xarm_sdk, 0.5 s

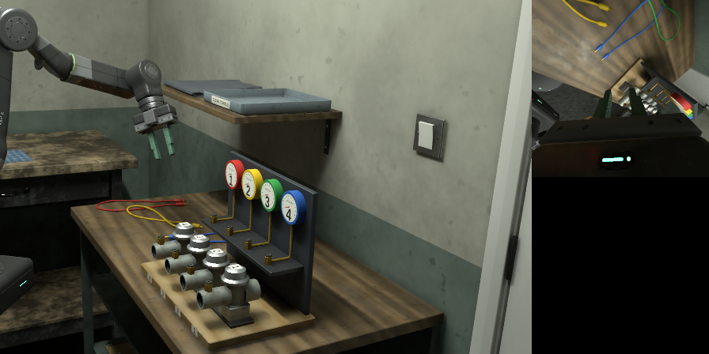R 482 269 247, 36 -34 -87, 92 1 38, 30. Base. Camera 954 -1321 648, -12 96 -27, 99 13 5
arm.set_servo_cartesian([482.4, 269.3, 247.0, 156.3, 18.7, 82.7])
arm.set_gripper_position(235)
base.move(0.0, 0.0, 0.0)

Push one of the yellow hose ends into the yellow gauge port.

arm.set_servo_cartesian([475.5, 299.1, 202.0, 159.1, 26.3, 102.5])
base.move(0.1, 0.0, 0.0)
